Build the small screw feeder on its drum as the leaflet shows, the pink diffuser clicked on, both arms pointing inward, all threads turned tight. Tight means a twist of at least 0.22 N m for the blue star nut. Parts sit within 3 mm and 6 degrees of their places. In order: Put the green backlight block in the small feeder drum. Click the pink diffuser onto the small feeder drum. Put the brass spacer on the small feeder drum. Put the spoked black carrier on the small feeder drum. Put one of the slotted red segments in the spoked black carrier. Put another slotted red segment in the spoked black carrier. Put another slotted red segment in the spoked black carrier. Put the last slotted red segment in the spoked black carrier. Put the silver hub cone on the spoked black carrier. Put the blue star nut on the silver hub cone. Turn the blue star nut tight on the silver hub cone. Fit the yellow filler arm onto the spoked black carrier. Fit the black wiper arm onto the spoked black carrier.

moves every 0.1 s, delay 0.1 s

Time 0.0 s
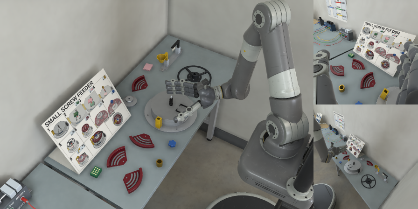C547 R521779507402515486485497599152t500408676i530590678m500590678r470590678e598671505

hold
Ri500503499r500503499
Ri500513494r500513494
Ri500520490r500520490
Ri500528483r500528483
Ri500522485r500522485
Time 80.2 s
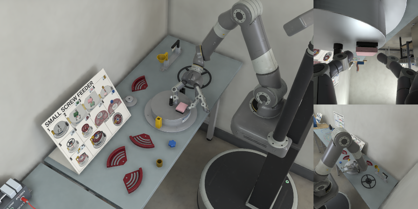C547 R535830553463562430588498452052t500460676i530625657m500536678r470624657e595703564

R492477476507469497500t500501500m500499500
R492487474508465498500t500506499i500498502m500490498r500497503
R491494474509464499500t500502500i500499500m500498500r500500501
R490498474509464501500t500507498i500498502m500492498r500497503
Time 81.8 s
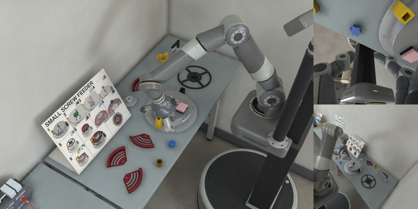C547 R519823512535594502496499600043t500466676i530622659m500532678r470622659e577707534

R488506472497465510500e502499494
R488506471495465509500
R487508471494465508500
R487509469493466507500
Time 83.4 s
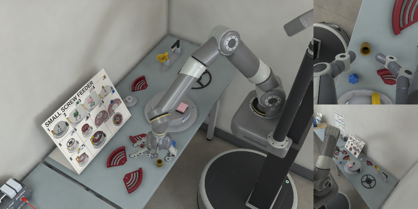C547 R505840478501600500402501522043t500466676i530622659m500532678r470622659e567715529

R501518500
R500511500
R500505500
hold
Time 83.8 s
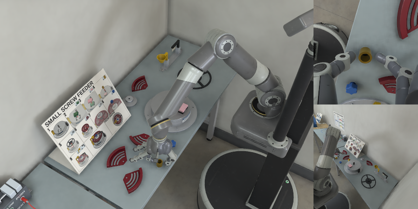C547 R505848478500600500403500523043t500466676i530622659m500532678r470622659e564718528

hold
hold
R500499500
R500498500t500504500i500503498m500496500r500502498
Rt500505500m500495500
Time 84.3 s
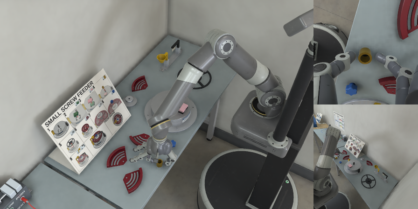C547 R505848478499600500403499523043t500466676i530622659m500532678r470622659e564718528

hold
Rt500505500m500495500r500503497
Rt500505500m500495500
hold
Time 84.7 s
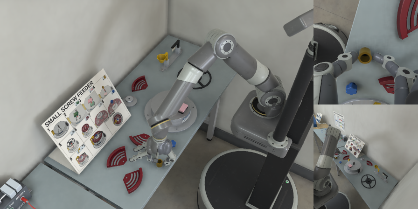C547 R504848477499600500403499523032t500471676i530624657m500526678r470621660e564718528

Rt500505500m500495500
Rt500499500m500495500
Rt500503499i500499501m500494498
Rt500511496i500494505m500484493r500500499
Rt500519493i500493506m500475489r500497503
Rt500520493i500492506m500474489r500494505
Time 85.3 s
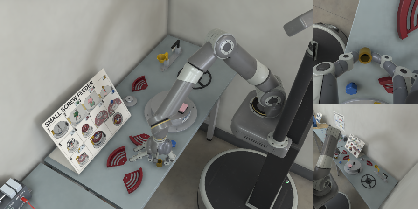C547 R504848478499600500403499523025t500474676i530623658m500521677r470620661e564718528

R501498501i500492506m500474489r500494505
R501488505i500492506r500493505
R502478511i500492505r500494504
R505474525500501500500i500492505r500496503
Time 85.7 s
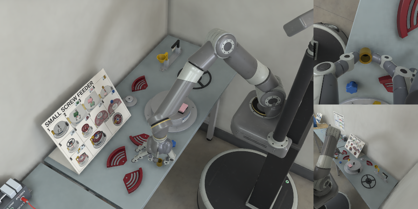C547 R505846478500600500403499523023t500475675i530613666m500521677r470612667e565717529

R508474540i500492505r500495503e524481523
R510475550500501499500i500492505
R511476555i500492505r500499501
R511477555500501500500i500492504r500497501
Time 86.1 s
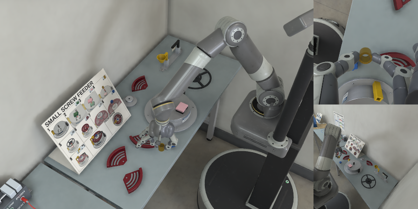C547 R508835494499600500403499524023t500475675i530604672m500521677r470606672e576708538

R511477556500502500500
R511478557r500498501
R511479557501501499500i500498501r500496502
R511480557501502499500r500495503
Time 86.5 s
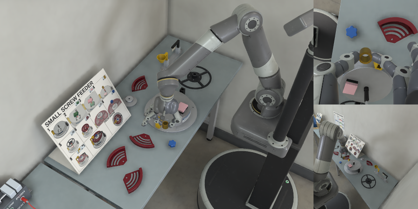C547 R513824519499600499403499526023t500475675i530596676m500521677r470603673e592700544

R511480556r500496502
R511482557500501499500
R511485555
R509493544501501499500r500498500
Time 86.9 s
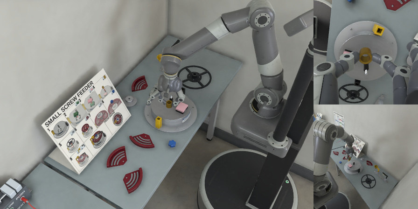C547 R517816545499600500404499528023t500475675i530595676m500521677r470599675e603696546

R506501530
R502503515r500497501
R500501505
hold
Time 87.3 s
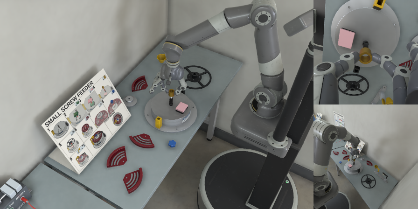C547 R520815559500600500404500529023t500475675i530595676m500521677r470596675e605696549

hold
R500506500
R501512499501501501500
R501517499
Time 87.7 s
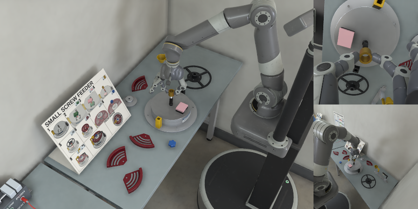C547 R520815560500600500404500529023t500475675i530595676m500521677r470595676e605696549

R501520500
R500523501
R500523500
R500519499
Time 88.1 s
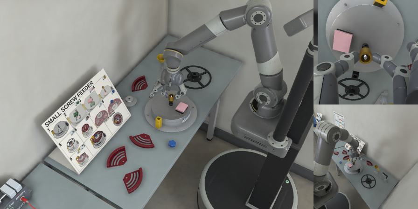C547 R520825560499600501404499530023t500475675i530595676m500521677r470595676e601698552

R500514500
R500510501
R500509500
hold
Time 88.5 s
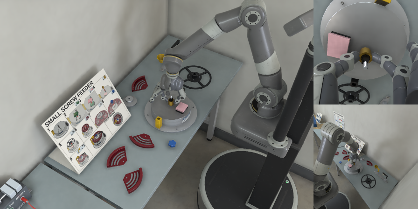C547 R520832559499600501404499530023t500475675i530595676m500521677r470595676e597700554

R500501500
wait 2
Rt500514495m500479492r500499500
Rt500505499m500493498r500499500
Rt500499500m500501500r500501500
Rt500498500m500502500r500501500
Rt500497500m500503500
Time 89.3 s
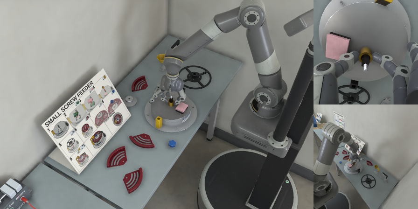C547 R520833559499600501404499529025t500475676i530595676m500523678r470595676e596700554

Rt500496500m500503500
hold
Ri500508496m500503500r500508496
Ri500517491r500517491
Ri500517491r500516491
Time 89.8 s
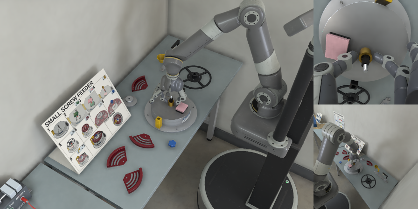C547 R520833559499600501404499529033t500470676i530596676m500527678r470597675e596700554

hold
hold
Ri500503498
Ri500503497
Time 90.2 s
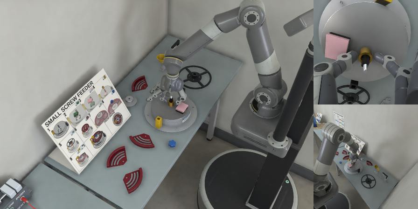C547 R520833559499600501404499529035t500470676i530613667m500528678r470613667e596700554

R501498501499500500500t500496500i500505496m500504500r500504497
R504489506499502500500i500505496r500508494
R508481514498506501500r500509493
R517484530496514501500i500505496r500507494
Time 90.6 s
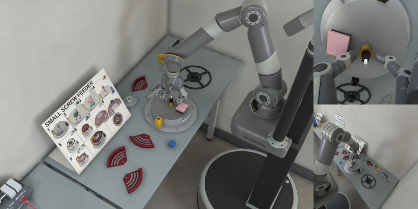C547 R521830561499600500405499532041t500467676i530616665m500531678r470618663e598699554

R525493546494521502500i500505496r500505496
R529499553493523503500i500505496e521497511
R531501555494524504500i500505496r500502498e519499513
R531503554494525504500i500504496
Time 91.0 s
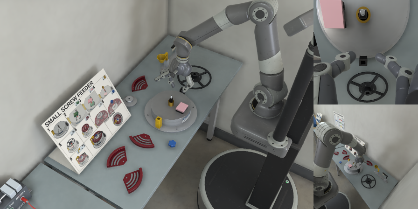C547 R532827581493599492420499560042t500466676i530621661m500532678r470624657e607697556

R531504554495525505500
R531504554496524505500
R531505553496524506500
R530507553497524506500i500501499
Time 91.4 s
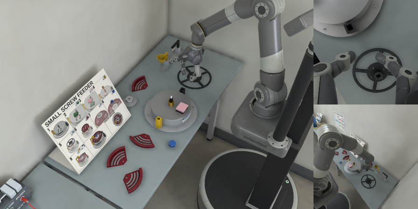C547 R546828606482598489449500586043t500466676i530624657m500532678r470624657e614697562

R529510550498523506500
R523513538499517505500
R516514525499512503500
R507509512500506502500
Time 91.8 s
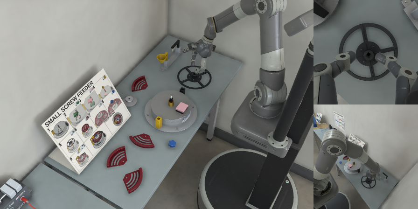C547 R556833624472596492475501597043t500466676i530625657m500532678r470624657e618700571

hold
R500500499
hold
R500502500
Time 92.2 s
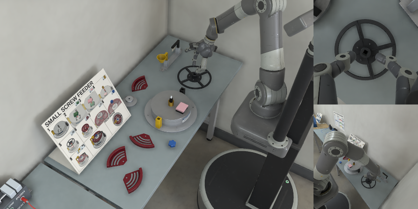C547 R558835627469595493480500598043t500466676i530625657m500532678r470624657e619701573

R500509500
R499518500
R499524500
R500524500
